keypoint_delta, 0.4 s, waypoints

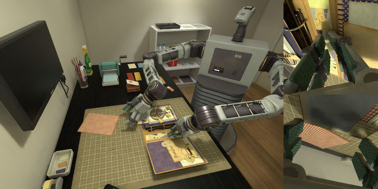R -82 566 566, -69 71 -9, 19 6 -98, 95. L 163 599 476, -39 86 33, 33 47 -82, 15. Camera 626, 0 59 81, 100 0 0

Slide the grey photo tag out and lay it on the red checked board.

R444493489498500493498498503 L500504502497497505500501497
